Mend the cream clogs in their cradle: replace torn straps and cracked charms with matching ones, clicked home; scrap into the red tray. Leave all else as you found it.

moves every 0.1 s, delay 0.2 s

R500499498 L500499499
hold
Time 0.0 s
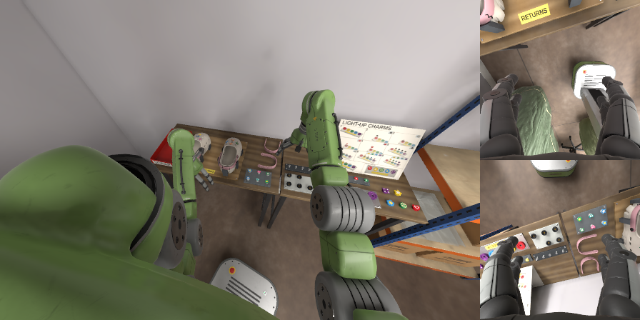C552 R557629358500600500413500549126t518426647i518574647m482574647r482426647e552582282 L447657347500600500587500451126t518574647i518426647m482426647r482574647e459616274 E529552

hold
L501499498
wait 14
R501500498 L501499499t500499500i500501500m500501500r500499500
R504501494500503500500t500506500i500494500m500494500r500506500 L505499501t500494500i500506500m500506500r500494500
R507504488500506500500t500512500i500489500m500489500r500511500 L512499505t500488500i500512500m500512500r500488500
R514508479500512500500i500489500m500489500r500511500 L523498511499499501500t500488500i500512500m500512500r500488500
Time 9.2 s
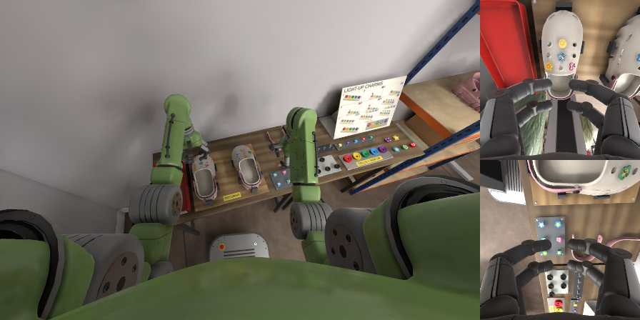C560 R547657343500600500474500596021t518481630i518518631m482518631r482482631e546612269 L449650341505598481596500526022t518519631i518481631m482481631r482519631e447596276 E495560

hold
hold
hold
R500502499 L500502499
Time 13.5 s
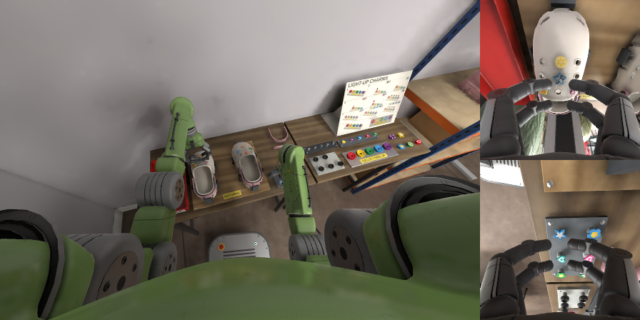C560 R555683329517598505473500596021t518481630i518519631m482519631r482482631e546625249 L450660344508596472596500527022t518519631i518481631m482481631r482519631e446598285 E495560

R500505500
L500501498
L500500498
hold
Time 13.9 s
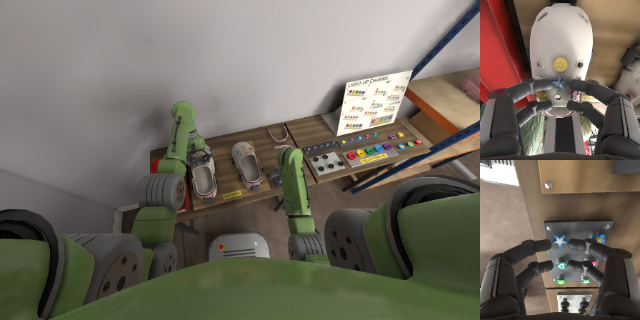C560 R554687329517598505473500596021t518481630i518519631m482519631r482482631e546627249 L450664343508595471596500527022t518519631i518481631m482481631r482519631e447600284 E495560

Rt500504500i500497500m500497500r500503500 Lt500496500i500503500m500503500r500497500
Rt500506500i500495500m500495500r500505500 Lt500494500i500505500m500505500r500495500
Ri500495500m500495500r500505500
Rt500499500i500499500m500495500r500505500 Lt500496500i500501500m500505500r500495500
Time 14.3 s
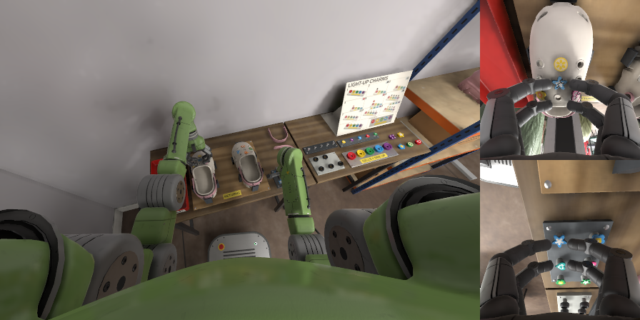C560 R554687329517598505473500596018t518483630i518517631m482517631r482483631e546627249 L450664343508595471596500527019t518518631i518482631m482482631r482518631e447600284 E495560

Rm500495500r500505500 Lt500501499i500500499m500505500r500495500
Rm500495500r500505500 Lm500505500r500495500
R500500499m500495500r500505500 Lm500505500r500495500
Rm500495500r500505500 Lm500505500r500495500
